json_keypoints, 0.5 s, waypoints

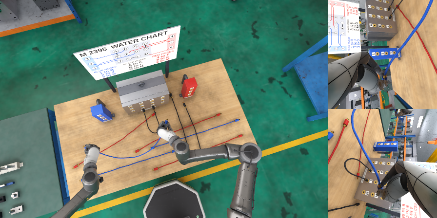R 689 -124 206, 68 -36 -64, 46 89 -1, 1, tips 17 39 134, 17 64 136, 7 49 68, -11 47 60. L 684 354 206, 51 56 -65, -74 67 0, 0, tips 17 -40 134, 17 -65 136, 7 -49 67, -11 -47 60. Base. Camera 509 -47 1350, 23 -8 -97, -30 -95 1
{"right": {"points": [608.3, -81.3, 283.6, 684.5, -133.6, 206.4, 694.3, -115.0, 206.2], "thumb": [16.7, 38.9, 133.8], "index": [17.1, 63.6, 136.4], "middle": [7.4, 48.8, 67.9], "ring": [-11.0, 46.9, 60.2]}, "left": {"points": [623.3, 286.3, 283.9, 676.9, 360.8, 205.9, 692.1, 347.0, 205.8], "thumb": [16.8, -40.0, 133.6], "index": [17.3, -64.6, 135.7], "middle": [7.3, -48.6, 67.5], "ring": [-11.0, -46.9, 60.2]}, "base": [0.0, 0.0, 0.000]}

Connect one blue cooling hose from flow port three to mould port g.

{"right": {"points": [640.0, -83.5, 278.7, 724.6, -118.1, 200.3, 730.1, -98.8, 200.2], "thumb": [22.7, 81.0, 110.8], "index": [27.0, 16.9, 107.4], "middle": [7.3, 48.8, 67.8], "ring": [-11.0, 46.3, 60.2]}, "left": {"points": [644.9, 266.2, 276.3, 721.2, 316.0, 197.6, 730.1, 298.1, 197.5], "thumb": [22.6, -80.6, 111.1], "index": [26.1, -20.4, 108.6], "ring": [-11.0, -46.3, 60.3]}, "base": [0.1, 0.0, 0.000]}
